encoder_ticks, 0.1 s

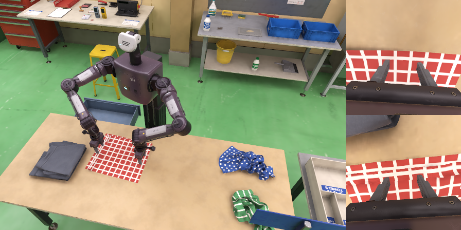R joints 78 27 -107 93 -68 -12 49, 439 -96 842, 0 0 -100, -96 -28 0, 61. L joints 76 55 -111 116 -64 -20 74, 349 215 840, -1 0 -100, 96 27 -1, 60. Torso joints 795. Base. Camera 1018 860 2217, -60 -36 -72, -53 85 1
2938,2354,832,3103,1271,1916,2606,61,2918,2668,790,3364,1317,1818,2886,60,795,0,0,2048

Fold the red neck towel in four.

2931,2342,807,3084,1303,1914,2599,61,2911,2657,762,3344,1357,1804,2876,60,794,0,0,2048
